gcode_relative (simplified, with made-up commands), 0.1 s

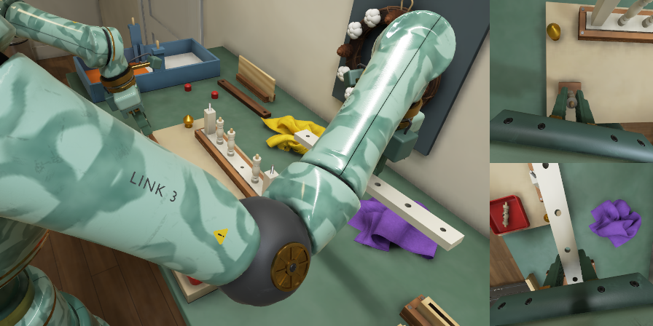R 491 -333 203, 0 2 -100, 98 -20 0, 27. L 403 166 80, 27 -12 -96, -40 -92 0, 16. Base. Camera 73 -492 561, 55 54 -63, 73 -68 5

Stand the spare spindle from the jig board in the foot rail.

T1 G91 G1 X0.0 Y0.0 Z0.0 A0.0 B0.0 C0.0 S17.1
T2 G91 G1 X0.4 Y-0.2 Z8.4 A0.0 B0.0 C0.0 S0.0
